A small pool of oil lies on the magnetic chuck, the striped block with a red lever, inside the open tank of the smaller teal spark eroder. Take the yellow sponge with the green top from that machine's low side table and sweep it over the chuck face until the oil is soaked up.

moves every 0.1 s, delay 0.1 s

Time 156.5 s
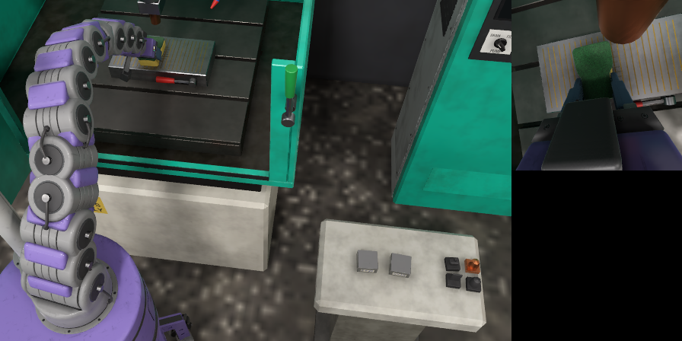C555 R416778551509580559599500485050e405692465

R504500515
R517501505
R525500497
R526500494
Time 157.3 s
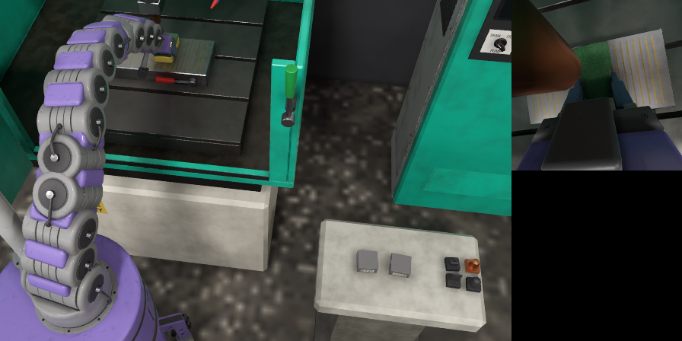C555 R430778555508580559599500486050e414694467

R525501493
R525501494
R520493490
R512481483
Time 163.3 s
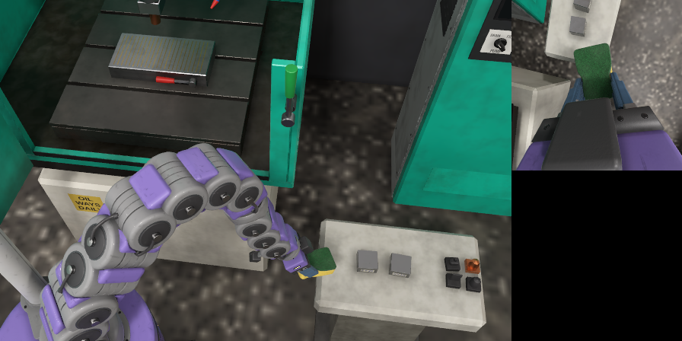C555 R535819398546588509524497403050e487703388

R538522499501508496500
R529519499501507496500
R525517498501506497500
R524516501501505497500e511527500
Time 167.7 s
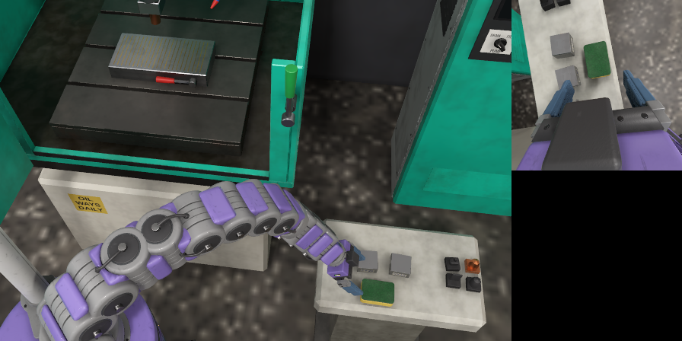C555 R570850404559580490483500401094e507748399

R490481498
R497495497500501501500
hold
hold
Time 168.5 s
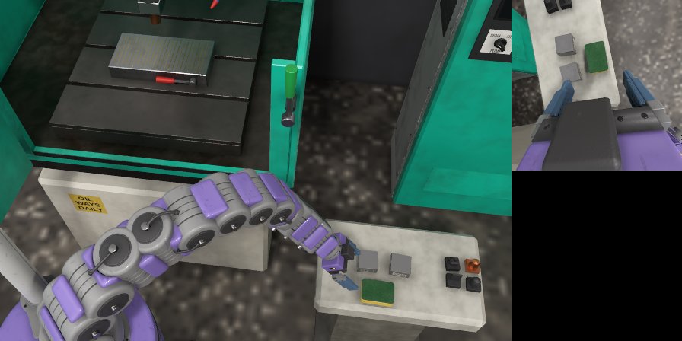C555 R566843404558581489482500402094e504738399

hold
hold
hold
hold
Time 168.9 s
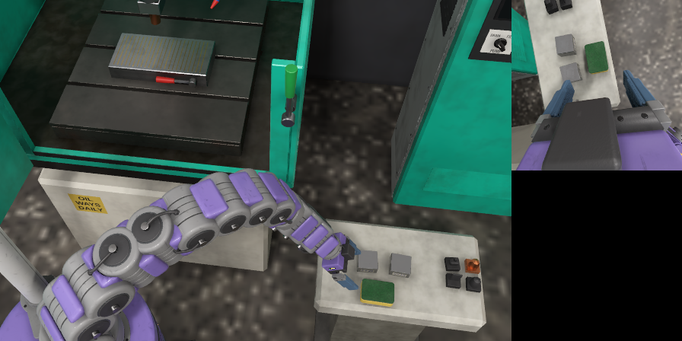C555 R566843404558581489482500402094e504738399

hold
hold
hold
hold
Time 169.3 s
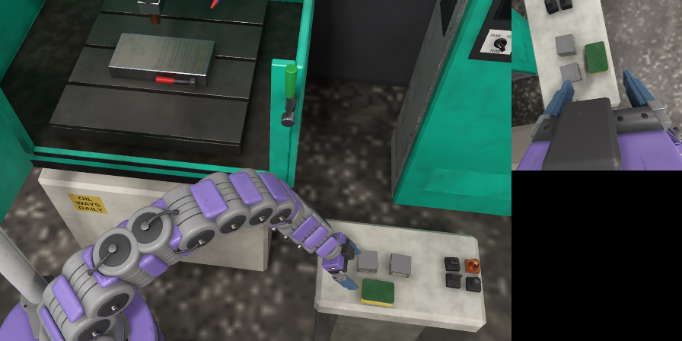C555 R566843404558581489482500402094e504738399

hold
hold
hold
hold
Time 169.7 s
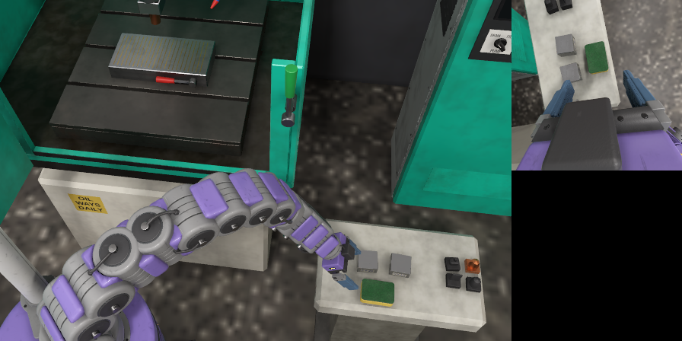C555 R566843404558581489482500402094e504738399

hold
hold
hold
hold
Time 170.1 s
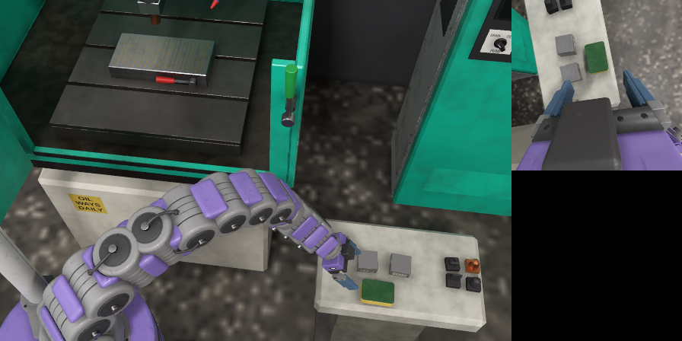C555 R566843404558581489482500402094e504738399

done
